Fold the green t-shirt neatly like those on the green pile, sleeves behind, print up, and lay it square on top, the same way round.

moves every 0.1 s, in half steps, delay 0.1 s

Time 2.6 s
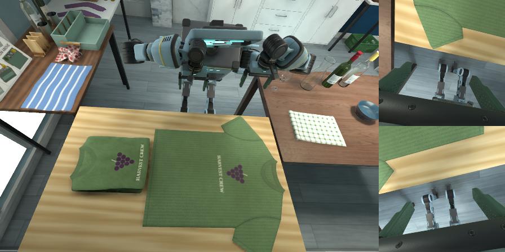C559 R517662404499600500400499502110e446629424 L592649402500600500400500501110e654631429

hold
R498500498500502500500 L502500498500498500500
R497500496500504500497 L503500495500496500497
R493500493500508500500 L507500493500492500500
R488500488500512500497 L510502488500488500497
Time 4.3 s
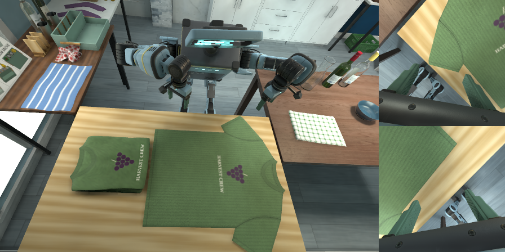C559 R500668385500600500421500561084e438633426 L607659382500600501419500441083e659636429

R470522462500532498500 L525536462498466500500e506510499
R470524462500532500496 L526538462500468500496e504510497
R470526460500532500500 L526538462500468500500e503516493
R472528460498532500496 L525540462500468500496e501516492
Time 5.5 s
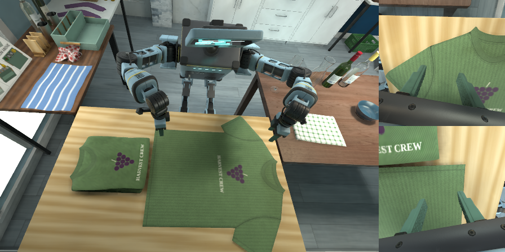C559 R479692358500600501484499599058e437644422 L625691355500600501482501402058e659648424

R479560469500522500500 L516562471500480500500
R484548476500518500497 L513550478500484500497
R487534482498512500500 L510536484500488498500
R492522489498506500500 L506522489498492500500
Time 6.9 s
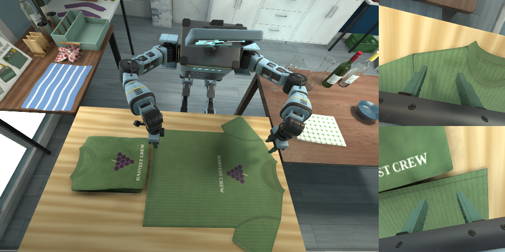C559 R474708350500600500501500600055e438652418 L629708348499600500498500400055e658657420

R497524494 L501524494e497500496
R499526496 L501526496e495500495
R500526498 L502524498e499512496
R500524498 L500524498e499510496
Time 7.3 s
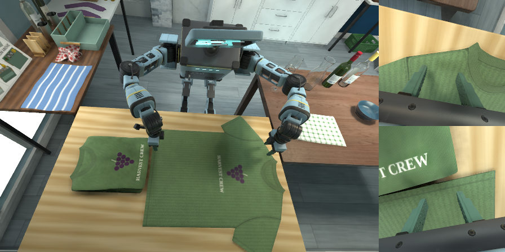C559 R473714349500600500501500600055e438655417 L629714347500600500498500400055e657658419

R500526498 L500526500e499508496
R500526498 L500524500e499508496
R500524500 L500524500e502516498
R500518500 L500518500e499508496
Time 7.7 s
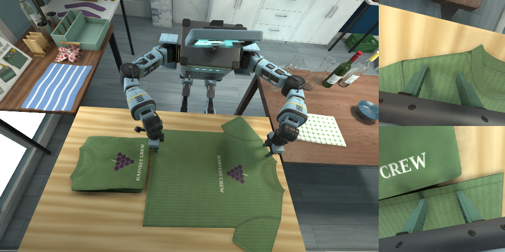C559 R473719348500600500501500600055e438657417 L629719347500600500498500400055e657660419

R500516500 L500516500e500508498
L500506500
hold
R500504500
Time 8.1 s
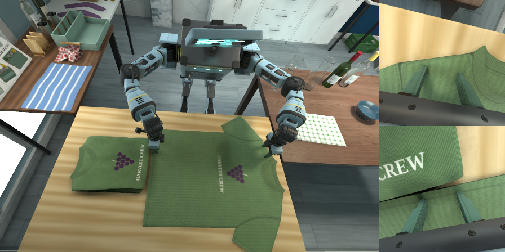C559 R473721349500600500501500600055e438658416 L629721347500600500498500400055e657662419

hold
R500502500500502500494 L500504500502500500494
R500504500
L500506500
R500504500500500500495 L500506500500500500495
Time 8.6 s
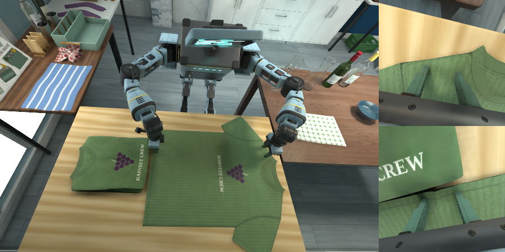C559 R473721349500600500502500600049e438658416 L629721347500600500498500400049e657662419

hold
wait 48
R500504500500500500494 L500506500500500500494
hold
hold
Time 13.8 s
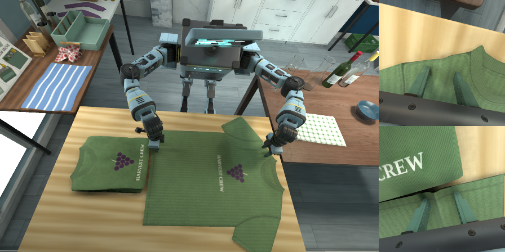C559 R473721349500600500502500600039e438658416 L629721347500600500498500400041e657662419

hold
R500504498500500500494 L502506500502500500494
hold
hold
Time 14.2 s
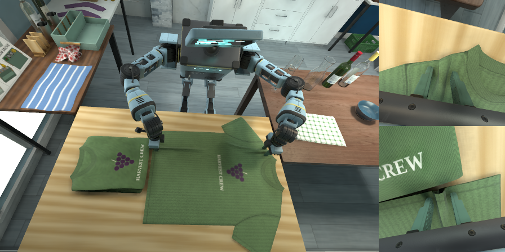C559 R473721349500600500502500600033e438658416 L629721347500600500498500400033e657662419

R500504500500500500495 L500506500500500500495
hold
L500506500500500500497
hold
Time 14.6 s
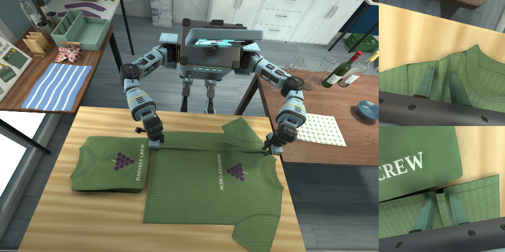C559 R473721349500600500502500600028e438658417 L629721347500600500498500400028e657662419

hold
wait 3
L502506500502500500503
hold
hold
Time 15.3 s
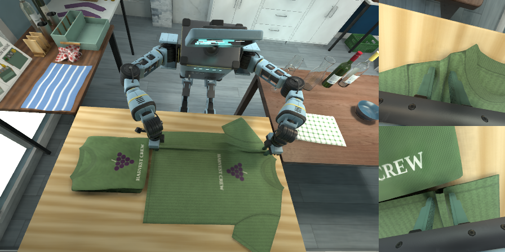C559 R473721349500600500502500600028e438658417 L629721347500600500498500400028e657662419

L500506500500500500497
hold
hold
hold
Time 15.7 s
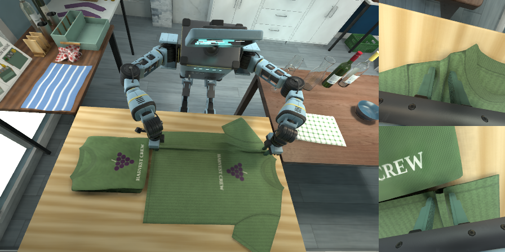C559 R473721349500600500502500600028e438658417 L629721347500600500498500400025e657662419

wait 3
L502506502502500500503
hold
L500506500
L500506500500498500497
hold
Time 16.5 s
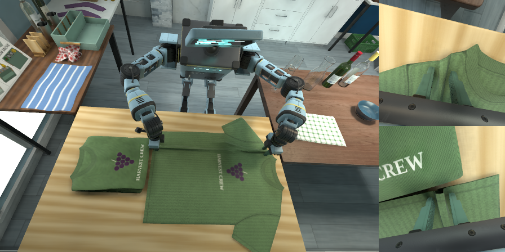C559 R473721349500600500502500600028e438658417 L629721347500600500498500400028e657662419

hold
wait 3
L502506500502500500503
hold
hold
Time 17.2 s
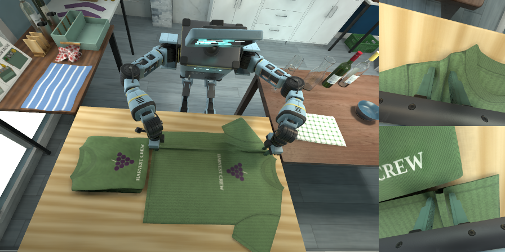C559 R473721349500600500502500600028e438658417 L629721347499600500499500400026e657662419

L500506500500500498497
hold
hold
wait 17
R500504500500500500494 L502506500502500500496
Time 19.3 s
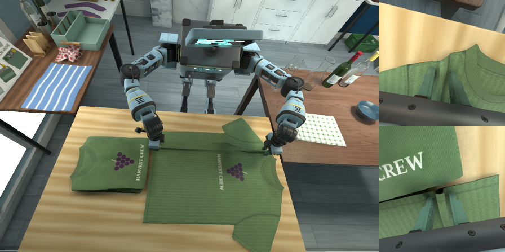C559 R473721349500600500502500600028e438658417 L629721347500600500499500400026e657662419

hold
hold
R498504498500500500494 L500506502500500500494
hold
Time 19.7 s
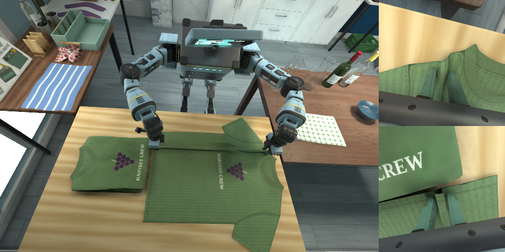C559 R473721349500600500502500600022e438658417 L629721347500600500499500400022e657662419

hold
R500504500500500500495 L500506500502500500495
hold
R500504500502500500497
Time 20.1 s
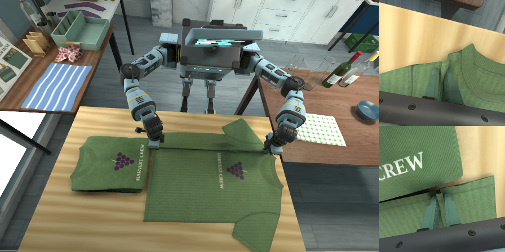C559 R473721349500600499502501600012e438658417 L629721347500600500499500400012e657662419

R500504500502500500496 L502506500500500500496
hold
hold
L500506500500500500495
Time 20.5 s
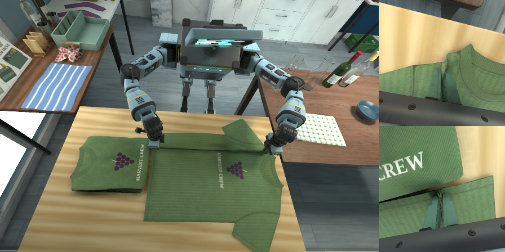C559 R473721349500600500502500600007e438658416 L629721347500600500499500400006e657662419

hold
hold
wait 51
L502504500
R498494500500500500500e496502503 L502496500e500502500
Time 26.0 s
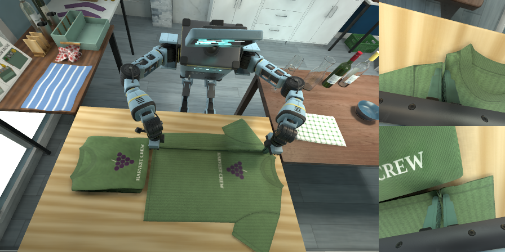C559 R473721349500600500502500600007e438658416 L629721347500600500499500400004e657662419

R498480500e496500503 L500482500e498498500
R500464500498500500495e499488504 L500464500e496486503
R500452500e503478504 L500452500e494476503
R500444500e505472503 L500444500e495472505
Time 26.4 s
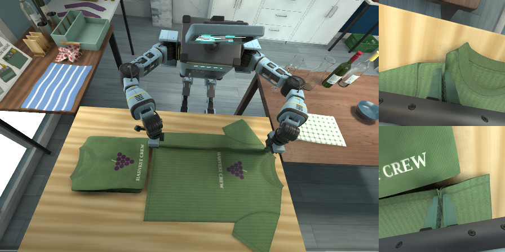C559 R473715349500600499502501600004e438657417 L629715347500600500499500400004e657660419

R500452500e507474503 L500452500500502500500e494470503
R500456500e507470503 L500456500e494468503
R500456500e507468503 L500456500e494466503
R500456500e507468503 L500456500e494466503
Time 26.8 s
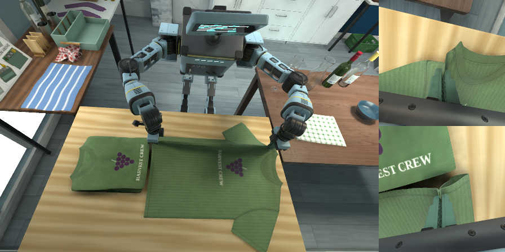C559 R473704348500600499502501600003e439651418 L629705347500600500498500400004e655654420

R500460500e507468503 L500460500e494466503
R500460500e507466503 L500460498e494466503
R500462500e507468503 L502462500e494468503
R498462500e507470503 L502460500e494468503
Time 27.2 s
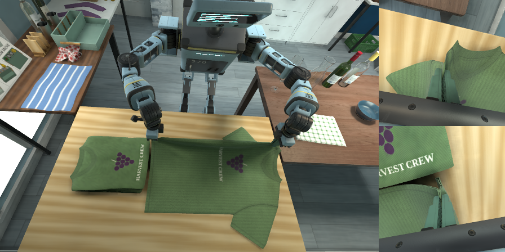C559 R473696348500600499502501600003e440644418 L629696347500600500498500400004e654646420

R500460500e507468503 L500458500e494466503
R500466500e508472501 L500466500e494470501
R500476500e508480501 L500476500e494478501
R500492500502500500500e506490501 L500492500e494490501
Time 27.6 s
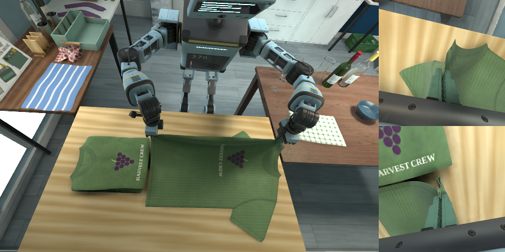C559 R473687348500600499502501600003e442637419 L629687347500600500498500400004e653639420

Re504498501 L500500500
hold
hold
hold
hold
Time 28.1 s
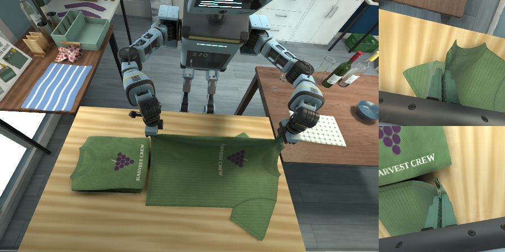C559 R473687348500600500502500600003e443636419 L629687347500600500498500400004e652638421

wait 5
R500500500 L500500500
hold
hold
hold
hold
R500496502 L500496502
R499494504 L500494502
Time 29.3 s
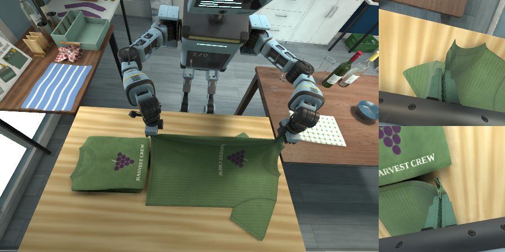C559 R473687348500600500502500600003e443636419 L629687347500600500498500400004e652638421

R499488504498500500500 L501488504
R499484506496500501500 L501484508498500500500
R502478510496500501500 L502476510496500501500
R502472512496500501500 L502472512494500501500
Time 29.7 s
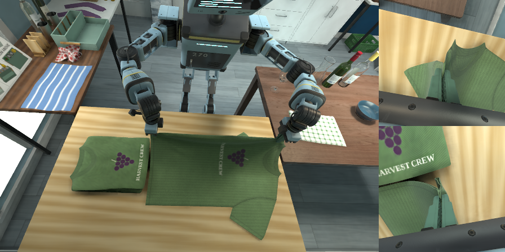C559 R473685349500600499502501600003e441635420 L629685348500600499498499400004e653637421

R500466516494500499500 L502466514494500499500
R501462518494500499500 L505462517494500499500
R501456520492500501500 L503456522494500501500
R501452522492500501500 L503452522492500501500
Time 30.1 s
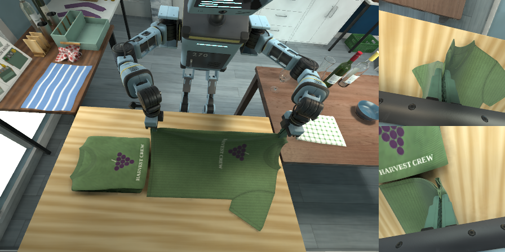C559 R474678353500600494502506600003e437632423 L630678351500600494498494400004e658634425

R502448526492500499500 L504448524490500500500
R502448528492498499500 L504448526492500499500
R500448526490500502500 L504446526492500501500
R502448526490500502500 L504448526490500502500
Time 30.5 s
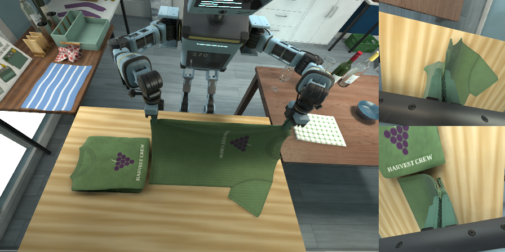C559 R474667358500599488501512599003e431628427 L631667356500599488498488401004e664631430

R502448528490500500500 L504448526490500500500
R500450528492500499500 L502450528492500499500
R500450528492500501500 L500450528492500499500
R500448528490500502500 L502450528490500500500
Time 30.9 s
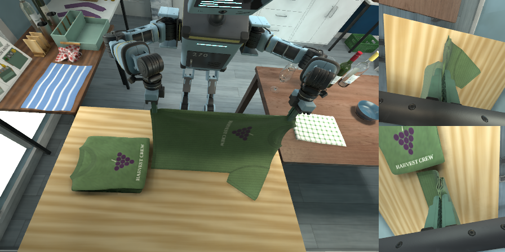C559 R474656364500598480502520598003e427624431 L631656362500598481498481402004e668628435

R503448530490500500500 L504450528490500502500
R501450530490500500500 L503448530490500502500
R500450528490500500500 L501448530490500500500
R500450528488500502500 L502450528488500500500
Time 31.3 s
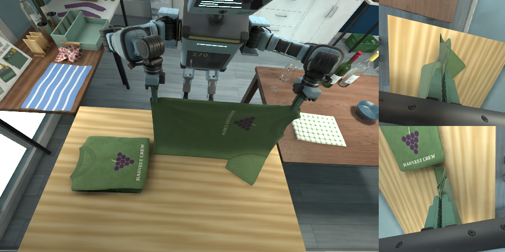C559 R475645370500596473502527596003e424621435 L632644368499596473499473404004e672625440

R501448530488500502500e489476520 L502450528488500500500
R501448532488500500500e486476524 L503450530488500500500
R501450532488500500500 L503448532488500500500
R501450532488500500500 L501450532488500500500
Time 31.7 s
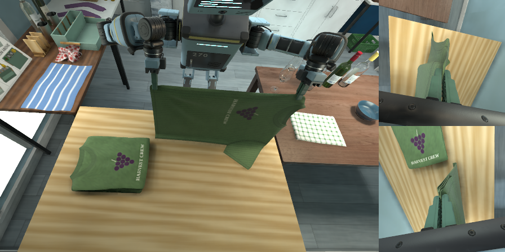C559 R475635376499594465501535594003e421616439 L632635373499594466498466406004e674622444

R501450530488500500500 L503450532488500500500
R501450532488500502500 L503452532490500500500
R501452534490500502500 L501450534488500500500e507482519
R501452534490500500500 L501452534488500500500e510484523
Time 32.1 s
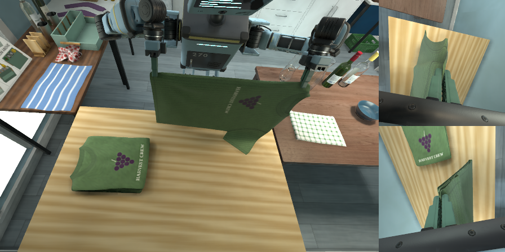C559 R475623384499590456501544590003e419612443 L632622381499590456498456410004e676620448

R500454536488500500500 L503454536488500502500
R500454536488500500500 L501456536488500502500
R501456536488500502500 L501456536488500500500
R500458536488500502500 L501458536490500500500
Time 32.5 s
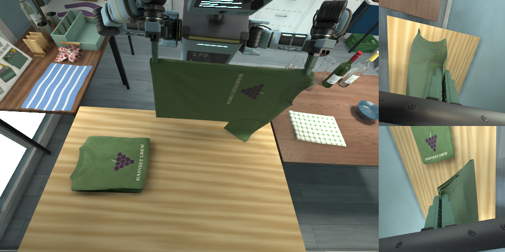C559 R475614391499586449501551586003e418608446 L633613388499586449499449414004e678617453

R500460540488500500500 L502460538490500500500
R500460542488500500500 L500462540488500500500
R500462542488500500500 L501462544488500500500
R500462542488500500500e495480523 L503462544488498500500
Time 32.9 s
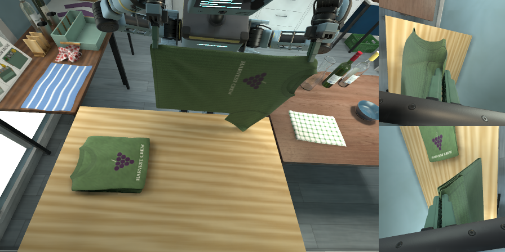C559 R476603400499580440501560580003e417605450 L633603397499581441499441419004e679615456

R501464544490500502500e494480525 L502464542488498500500
R501468544490500502500 L500468542490500500500
R500472540490500500500 L500472540490500500500
R500476536492500499500 L501474536490500500500e506490523
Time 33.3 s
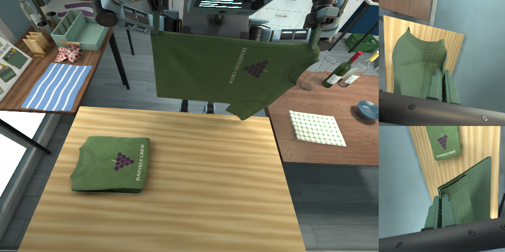C559 R476595410499575434501566575003e416601455 L633595407499575434499434425004e680613460

R499478531492500501500 L501478532494500501500e506488525
R500482526494502501500 L502482528494500501500e503488522
R501486522496502501500 L501486520e504494516
R500490516496500501500 L500490516496500499500
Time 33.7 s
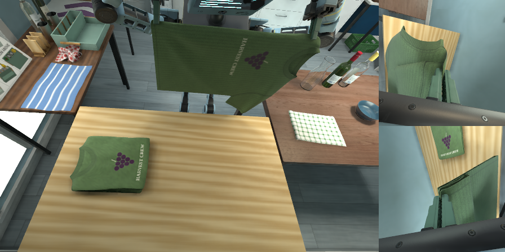C559 R476591417499571430501570571003e416599458 L633590414499571430499430429004e681610464

R500492510 L500494510
R499496506498500500500 L499496506498500500500
R499498504
L502498502
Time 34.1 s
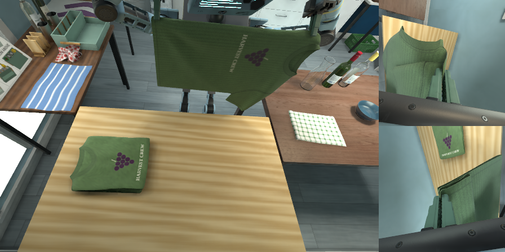C559 R476589419499570428501572570003e416598459 L633589417499570429499429430004e682610466

hold
hold
hold
hold
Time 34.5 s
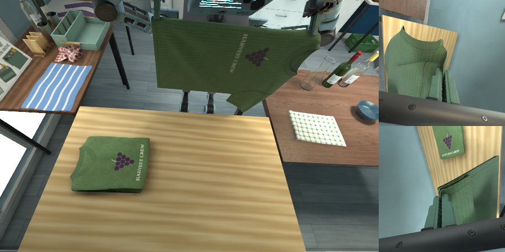C559 R476589420499570428501572570003e416598459 L633589417499570429499429430004e682610466

hold
hold
hold
hold
hold
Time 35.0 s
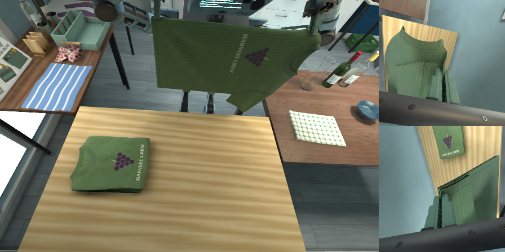C559 R476589420499570428501572570003e416598459 L633589417499570429499429430004e682610466

hold
L500500500
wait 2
R500500502 L500500502
R501500504498500500500 L501500504498500500500
R499500508 L501500508
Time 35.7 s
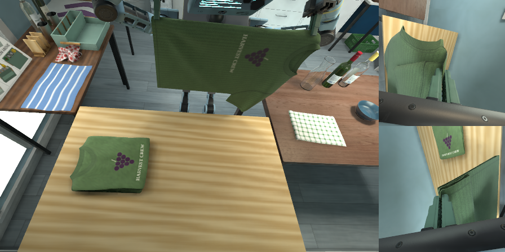C559 R476589420499570428501572570003e416598459 L633589417499570429499429430004e682610466

R500502512498500500500 L500500512498500500500
R500504516496500501500 L500502516496500499500
R499504518 L501506520
R499506520496500499500 L501508522496500501500
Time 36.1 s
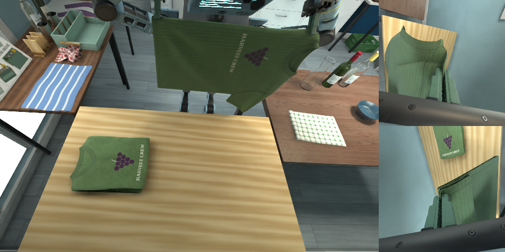C559 R476590423499568427501573568003e415598460 L633589420499568427499427432004e682610467

R499510520 L501510520496500501500
R500514516496500501500 L500514514
R500518510 L502518510
R501522506504500499500 L501524506504500499500
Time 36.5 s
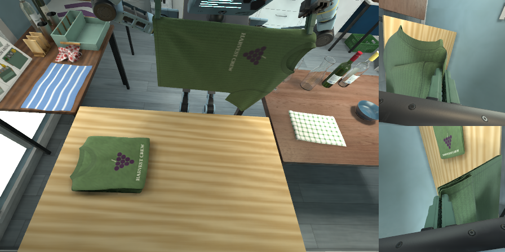C559 R476592427499566425501575566003e414599462 L633592424499567426499426433004e684613470

R501528504510500500500 L501528504508500501500
R500536500510500500500 L500534502510500500500
R498540500510500500500 L500540500510500498500
R498544502510500500500 L500544502510500498500
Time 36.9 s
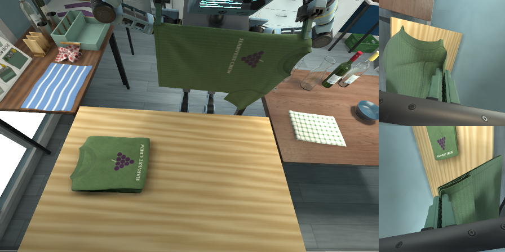C559 R476598427499570429501571570003e412601462 L633597425499570429499429430004e685616471

R500546502510500500500e487516508 L500546502510500500500
R500548502510502498500 L500548502510500500500
R498548502510502498500 L501548504510500500500
R498548502510500500500 L501548504510500500500
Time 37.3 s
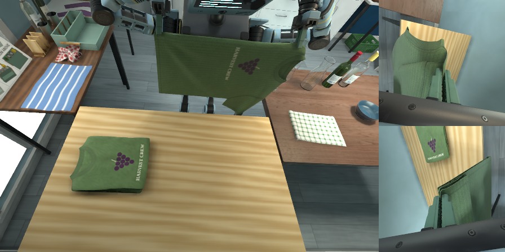C559 R476609428499576435502565576003e410605463 L633609425499576435499435424004e687620474

R500546502512500500500 L500546502510500500500
R500544502512500500500 L502544502512500498500
R500544500512500500500 L502542500512500500500
R498544498512500500500 L500542498512498500500
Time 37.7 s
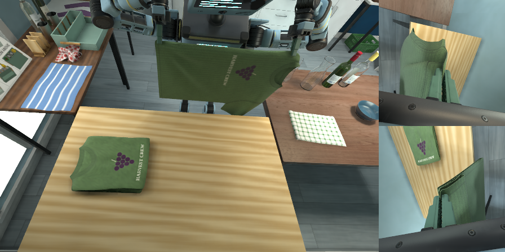C559 R476619428499581442501558581003e408609463 L633619425499581442498442419004e688624477

R499544496514500500500 L499544496514500500500
R499544494514500500500 L499544494514500500500
R499544492514500500500e494516501 L501544492514500500500
R498542490512500500500e496514501 L501544492514500498500
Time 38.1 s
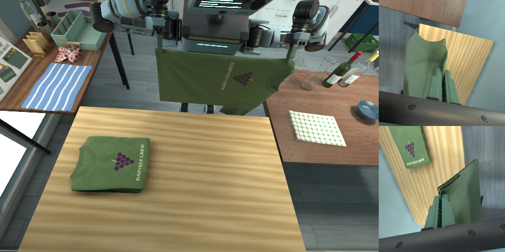C559 R476629427499587450501550587003e407613462 L633629424499587451499451413004e689627479

R498542490512500500500e497516496 L501544492512500500500
R500544490514500500500e497516494 L501542492512500500500
R501544492514500500500 L501542492514500500500
R499544492512500500500 L501544492514500500500
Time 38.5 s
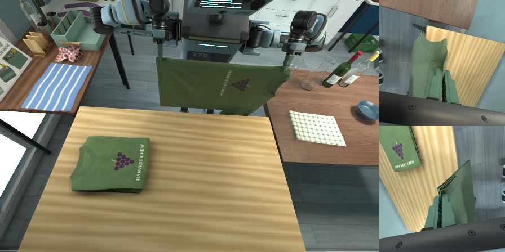C559 R476639425499591459501541591003e406617461 L633639422499591459499459409004e689629479

R499544492512500500500 L499542492512500500500
R499542492514500500500 L499542494512500498500
R499542494514500500500 L501542494512500498500
R499542494512500500500 L501542494512500500500
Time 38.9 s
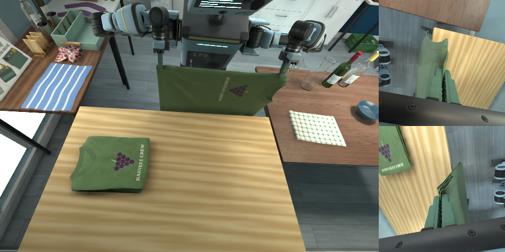C559 R476649423499595469501531595003e406621460 L633648421500595468498468405004e689631478

R499540494510500500500 L501540494512500500500
R499538494510500498500 L499538496512500500500
R499534494510500498500 L499534496510500500500
R499528496508500501500 L499528496508500499500
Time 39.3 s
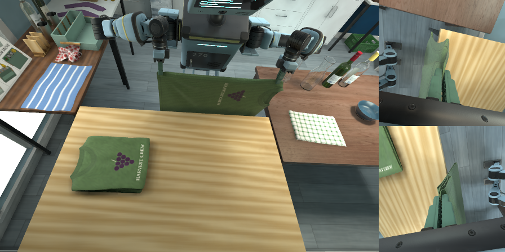C559 R476657422500597476501524597003e406625459 L633657420499597477498477403004e689632477

R502524498508500501500 L499524496506500499500
R502518498 L502518498506500499500
R500514498504500499500 L502512498
R498510500 L500508500502500500500
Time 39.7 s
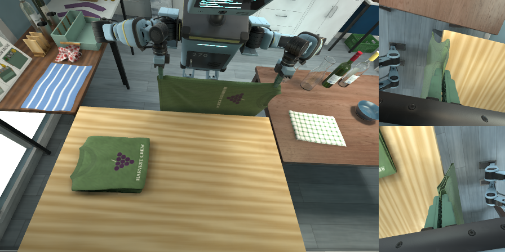C559 R476662421500598481501519598003e406627457 L633662419500598482498482402004e689633476

R498506500 L500506500
hold
hold
hold
L500500500502500500500
